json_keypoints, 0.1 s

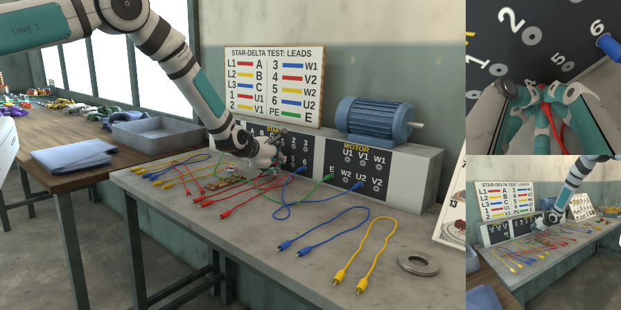R 853 212 46, 80 34 -49, -51 -4 -86, 11, tips 0 -11 142, 9 -4 145, 10 10 144, -10 11 144, -9 -4 145. Camera 290 -667 403, 40 86 -31, 91 -42 -1
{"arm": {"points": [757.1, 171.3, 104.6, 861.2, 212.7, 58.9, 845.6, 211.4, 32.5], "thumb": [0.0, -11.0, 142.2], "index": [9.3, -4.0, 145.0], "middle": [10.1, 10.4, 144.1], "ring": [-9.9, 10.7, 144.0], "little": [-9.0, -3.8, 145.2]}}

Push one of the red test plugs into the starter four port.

{"arm": {"points": [760.8, 172.4, 104.7, 869.3, 214.2, 66.4, 844.6, 212.1, 24.7], "thumb": [0.0, 15.4, 119.3], "index": [-32.2, 10.6, 96.5], "middle": [-15.8, -22.1, 101.1], "ring": [16.1, -21.7, 101.5], "little": [32.5, 11.2, 96.1]}}
